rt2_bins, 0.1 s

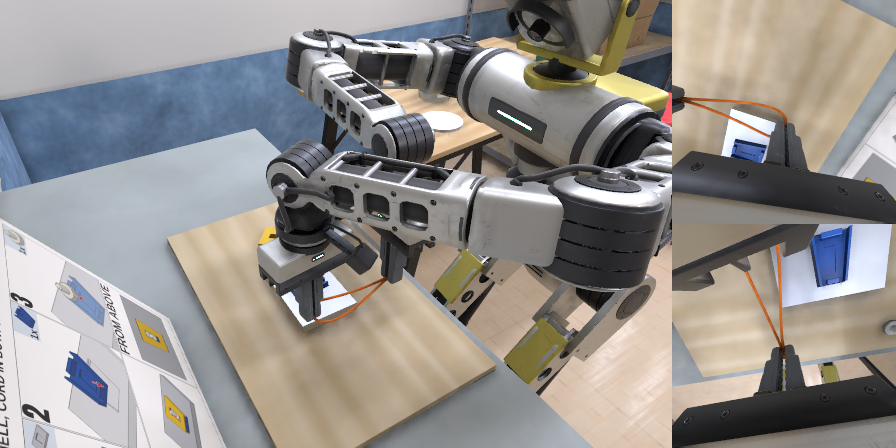R 357 61 68, 0 0 -100, 12 -99 0, 6. L 494 76 68, 0 0 -100, 98 20 0, 2. Base. Camera 667 510 555, -35 -72 -60, -90 44 -1

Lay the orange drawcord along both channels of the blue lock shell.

0 131 111 128 128 128 128 238 131 111 128 128 127 126 255 128 128 128
